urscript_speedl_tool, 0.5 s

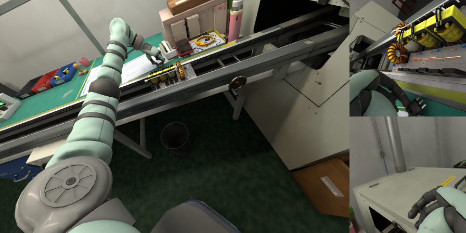R 359 -23 228, -44 55 72, 82 -8 56, 17, tips 14 19 90, 14 60 91, 5 37 63. L -163 304 558, 8 98 19, -94 2 33, 4, tips 14 -26 91, 16 -49 91, 5 -37 55. Camera 1101, -22 79 57, 96 27 0

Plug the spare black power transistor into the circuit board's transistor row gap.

speedl(in_tool([0.000, 0.000, -0.001, 0.00, 0.00, 0.00]), a=5) # right
rq_move(202) # right
set_thumb([0.000, 0.000, 0.000]) # right
set_index([0.000, 0.000, 0.000]) # right
set_middle([0.000, 0.000, 0.000]) # right
speedl(in_tool([0.000, -0.016, 0.002, -0.30, -0.13, -0.15]), a=5) # left
rq_move(255) # left
set_thumb([0.000, 0.000, 0.000]) # left
set_index([0.000, 0.000, 0.000]) # left
set_middle([0.000, 0.000, 0.000]) # left
